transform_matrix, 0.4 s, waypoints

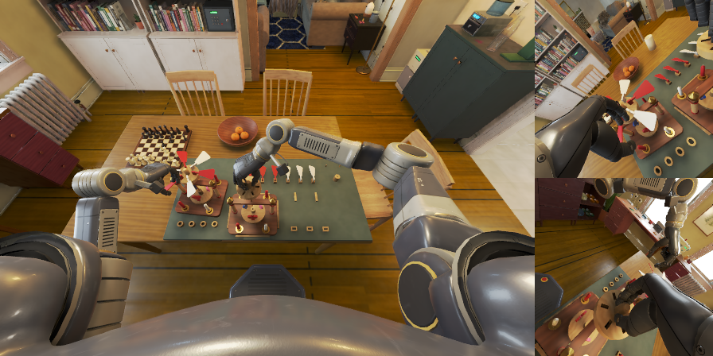R 419 70 318, -3 2 -100, -29 96 2, 11, tips 15 30 124, 24 56 126, 6 57 125, -10 43 56, -22 42 51. L 414 341 318, 0 0 -100, -98 18 0, 36, tips 15 -21 125, 24 -72 126, 6 -72 125, -10 -40 66, -21 -39 60. Base. Head 0 58. Camera 103 1 872, 53 0 -85, 0 -100 0
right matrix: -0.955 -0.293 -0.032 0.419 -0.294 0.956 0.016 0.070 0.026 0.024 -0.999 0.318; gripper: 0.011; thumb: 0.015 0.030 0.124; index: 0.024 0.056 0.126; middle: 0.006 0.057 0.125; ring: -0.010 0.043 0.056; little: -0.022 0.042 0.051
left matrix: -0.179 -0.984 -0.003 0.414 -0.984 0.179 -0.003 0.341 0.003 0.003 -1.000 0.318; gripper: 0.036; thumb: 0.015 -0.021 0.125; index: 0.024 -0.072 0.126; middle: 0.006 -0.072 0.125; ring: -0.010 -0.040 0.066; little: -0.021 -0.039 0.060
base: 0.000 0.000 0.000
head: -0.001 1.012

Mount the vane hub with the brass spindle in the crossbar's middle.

right matrix: -0.951 -0.307 -0.034 0.419 -0.308 0.951 0.018 0.069 0.027 0.027 -0.999 0.289; gripper: 0.000; thumb: 0.016 0.048 0.119; index: 0.022 0.047 0.122; middle: 0.006 0.050 0.122; ring: -0.011 0.044 0.055; little: -0.021 0.042 0.051
left matrix: -0.183 -0.983 -0.003 0.413 -0.983 0.183 0.000 0.340 0.001 0.003 -1.000 0.318; thumb: 0.015 -0.022 0.125; ring: -0.010 -0.040 0.065; little: -0.022 -0.040 0.059
base: -0.001 0.000 0.000
